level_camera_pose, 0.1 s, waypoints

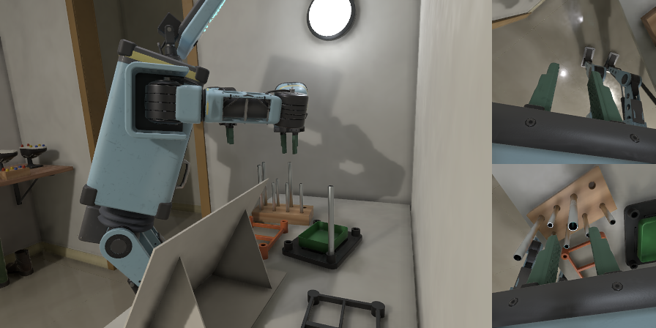R 159 187 1173, -1 100 0, 78 1 -63, 36. L -82 163 1401, 0 100 1, 27 1 -96, 36. Base. Camera 1176, -1 19 98, 100 6 0
R540547543499600500578501437036 L480541600500600501527501404036 B500500500

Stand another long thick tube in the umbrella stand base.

R539556543500600500578500438037 L480541600500600500527500404036
